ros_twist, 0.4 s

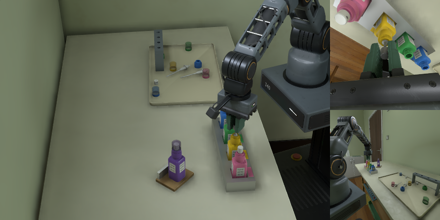R 492 297 149, 0 0 -100, 56 -83 0, 14. Base. Camera 1086 1373 1082, -27 -76 -58, -93 36 -3

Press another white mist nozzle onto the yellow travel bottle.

twist: {linear: {x: -0.004, y: -0.003, z: -0.049}, angular: {x: 0.00, y: 0.00, z: 0.00}}
gripper: {position: 0.000}
cmd_vel: {linear: {x: 0.000, y: 0.000}, angular: {z: 0.000}}
